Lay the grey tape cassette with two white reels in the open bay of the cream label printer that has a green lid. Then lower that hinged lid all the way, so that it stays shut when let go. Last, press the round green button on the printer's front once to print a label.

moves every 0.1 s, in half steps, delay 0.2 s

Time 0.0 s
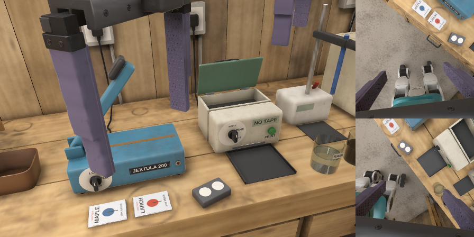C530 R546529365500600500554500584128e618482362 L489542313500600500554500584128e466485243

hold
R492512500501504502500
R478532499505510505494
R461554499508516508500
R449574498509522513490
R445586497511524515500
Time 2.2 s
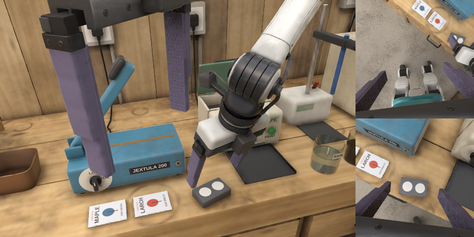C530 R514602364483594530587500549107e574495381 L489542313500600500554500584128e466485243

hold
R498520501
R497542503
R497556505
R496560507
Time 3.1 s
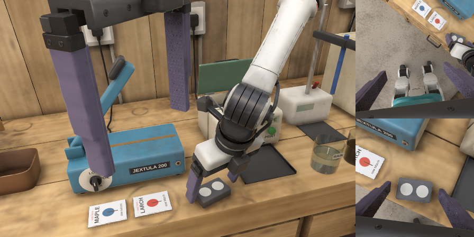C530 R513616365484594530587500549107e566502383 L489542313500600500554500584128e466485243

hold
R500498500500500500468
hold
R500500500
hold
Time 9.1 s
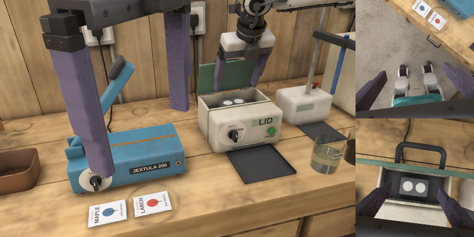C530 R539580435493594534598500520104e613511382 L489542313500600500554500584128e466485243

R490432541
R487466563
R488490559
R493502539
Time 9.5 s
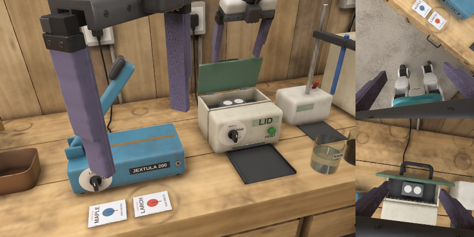C530 R538560439493594534598500521112e609502381 L489542313500600500554500584128e466485243

R498504518
hold
hold
hold
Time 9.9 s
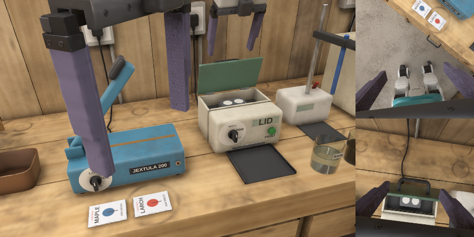C530 R537560448493594533598500521112e602500382 L489542313500600500554500584128e466485243

R499516506500500500497
R497534512500500500495
R496546516
R496548518
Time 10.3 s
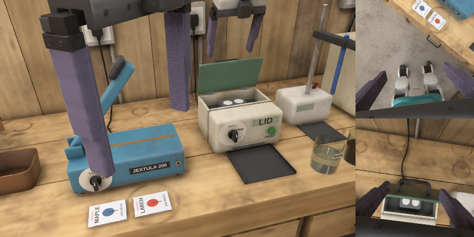C530 R536562449493594534598500521112e602500382 L489542313500600500554500584128e466485243

R497540514
R498528510
R501514506
hold
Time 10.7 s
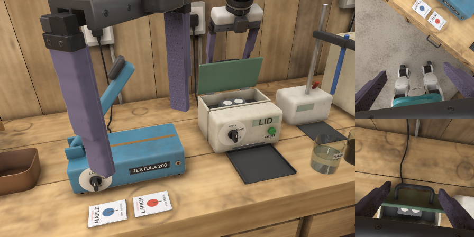C530 R536571453493594533598500521107e599503384 L489542313500600500554500584128e466485243

R500500500
R500500498500500500472
hold
R500500500
hold
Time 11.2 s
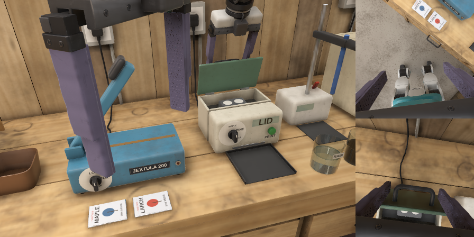C530 R536572453493594534598500521107e599503384 L489542313500600500554500584128e466485243

hold
hold
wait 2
R502500484504500501500
R506502466508500502500
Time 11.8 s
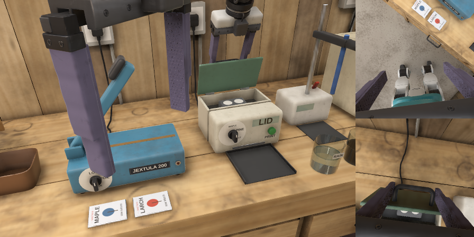C530 R536572453493594534598500521088e599503384 L489542313500600500554500584128e466485243

R510510451508500502500
R512520443509498504500
R512530443509498504500e559548496
R510538451509498504500e548558499
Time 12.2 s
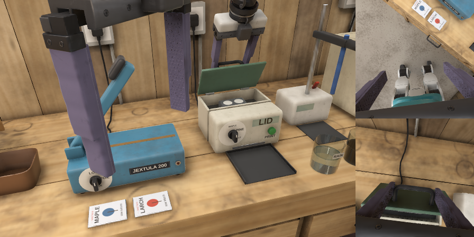C530 R537573447493592539598499520089e606504382 L489542313500600500554500584128e466485243

R505542460509496504500
R504542468510496502500
R502538476506496501500
R500534484504496501500
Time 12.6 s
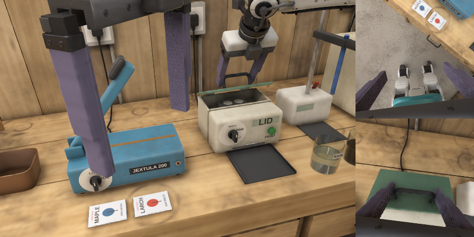C530 R540580436491587548598500519089e617515382 L489542313500600500554500584128e466485243

R498532489
R497530495500496500500
R497534495
R497538497
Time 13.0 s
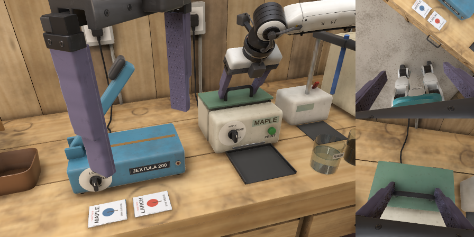C530 R540587433490584553598500519089e620522382 L489542313500600500554500584128e466485243

hold
R497538497
hold
hold
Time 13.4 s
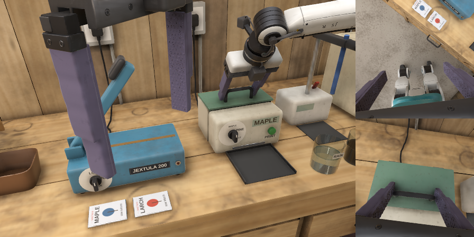C530 R540588433490583555598499519089e620522382 L489542313500600500554500584128e466485243

R497520497
R497506497494496501515
R497502497494496501500
hold
hold
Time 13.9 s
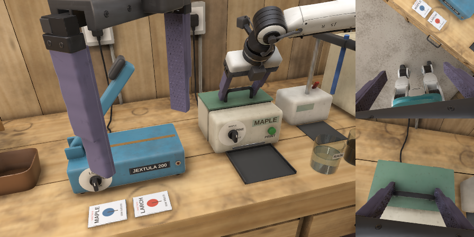C530 R540588433490584554598499519089e620523382 L489542313500600500554500584128e466485243

hold
hold
R500498498
R504494484e511538498
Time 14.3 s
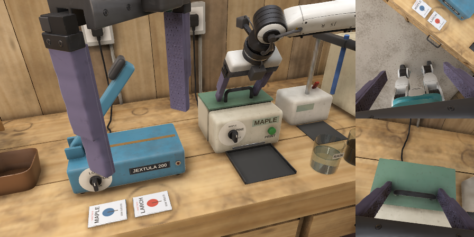C530 R540588432490585552598500520104e620523382 L489542313500600500554500584128e466485243

R507492469500500500496e515578495
R511486445e514610491
R520484427500500500464e510606484
R538492421496500499500e510596474
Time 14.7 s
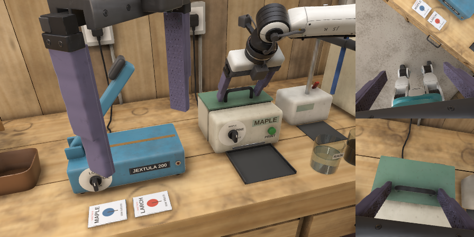C530 R541587429489585552598500521104e622532381 L489542313500600500554500584128e466485243

R554500422493500496460e519584465
R563514427491502496461e531564458
R565530433491502496461e543542449
R558552448491500496500e555524443
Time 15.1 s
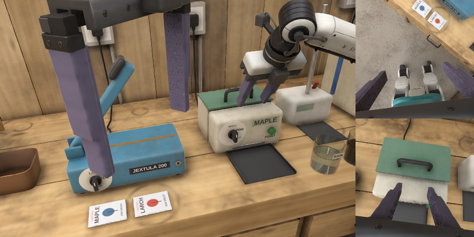C530 R548585412489586549598501521047e625555376 L489542313500600500554500584128e466485243

R547572466491500496492e557508442
R532578485493500496500e545506451
R519572498494500499500e527508463
R509554504e514510477
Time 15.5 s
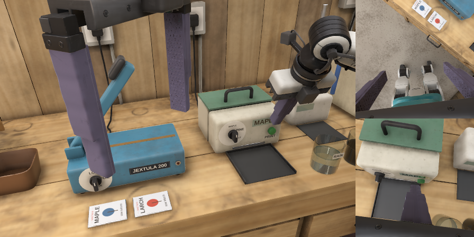C530 R560596401490589544598500521000e636562363 L489542313500600500554500584128e466485243

R505534503
R502516500
hold
hold
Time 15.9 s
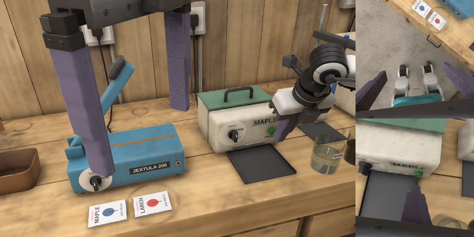C530 R563608401491591542598500521000e640564357 L489542313500600500554500584128e466485243

R500500500
hold
R499500506
R496500518
R494500525
R494500523
